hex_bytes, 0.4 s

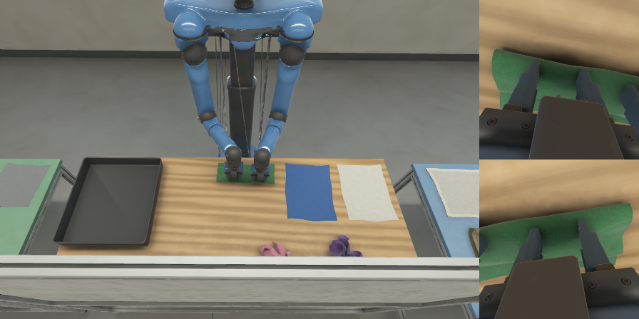R -20 1238 680, -1 100 0, -100 -1 0, 50. L 114 1236 664, 0 100 0, -100 0 1, 50. Base. Camera 1278, 1 84 54, 100 -1 0

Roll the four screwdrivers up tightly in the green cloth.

7E27FF8328008008007907E5800823800800800772800800800
